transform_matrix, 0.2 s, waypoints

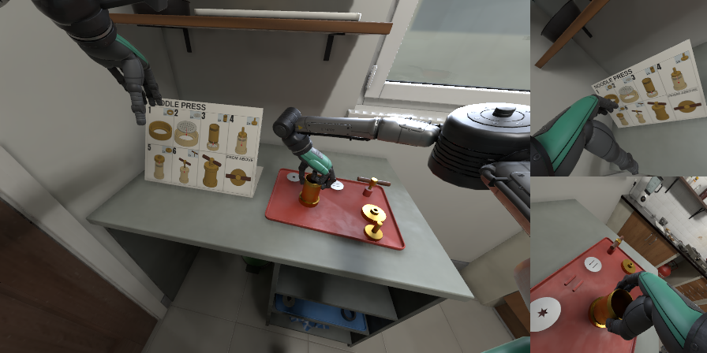R 546 -271 85, 1 0 -100, -37 -93 -1, 48, tips 16 17 124, 25 79 125, 6 80 125, -10 41 58, -21 39 53. L 588 139 318, 0 0 -100, -100 0 0, 96, tips 15 12 123, 21 -106 124, 4 -106 125, -13 -107 122, -28 -104 102. Base. Camera 160 -19 451, 76 -18 -63, -21 -98 3
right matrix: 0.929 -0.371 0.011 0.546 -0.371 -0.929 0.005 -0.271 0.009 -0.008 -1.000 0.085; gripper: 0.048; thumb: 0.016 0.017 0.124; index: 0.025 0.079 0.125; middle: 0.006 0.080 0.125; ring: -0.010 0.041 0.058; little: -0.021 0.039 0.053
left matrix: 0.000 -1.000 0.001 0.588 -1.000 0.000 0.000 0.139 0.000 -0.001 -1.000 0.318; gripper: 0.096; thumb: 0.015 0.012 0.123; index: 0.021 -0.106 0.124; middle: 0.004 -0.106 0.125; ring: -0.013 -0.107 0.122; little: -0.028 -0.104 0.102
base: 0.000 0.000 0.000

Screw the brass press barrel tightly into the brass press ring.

right matrix: 0.672 -0.741 0.000 0.545 -0.740 -0.672 0.014 -0.269 -0.011 -0.009 -1.000 0.077; gripper: 0.033; thumb: 0.019 0.055 0.112; index: 0.022 0.059 0.121; middle: 0.005 0.059 0.118; little: -0.021 0.040 0.052
left matrix: 0.000 -1.000 0.000 0.589 -1.000 0.000 0.000 0.138 0.000 0.000 -1.000 0.318
base: 0.000 0.000 0.001
